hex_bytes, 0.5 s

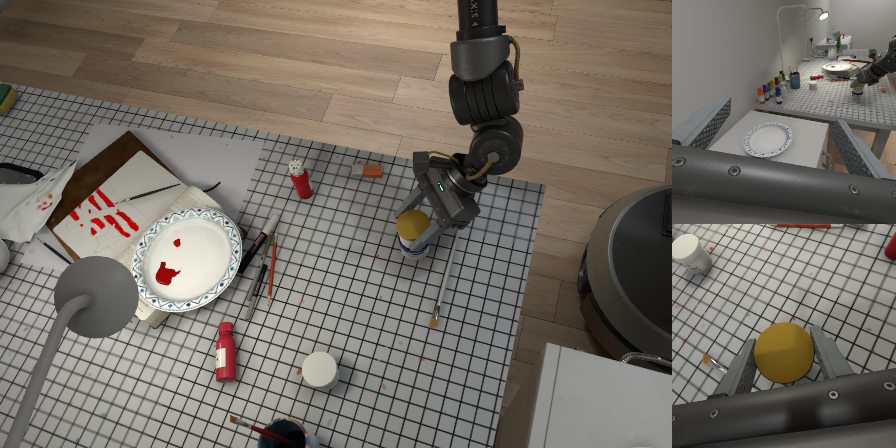R -4 837 443, -65 72 -24, -34 0 94, 56. L 623 591 131, -99 10 -10, -6 33 94, 110. Camera 919, -13 87 48, 99 15 0

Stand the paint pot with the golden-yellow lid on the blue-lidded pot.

8068018047F47F17F72F1800800800800800800000
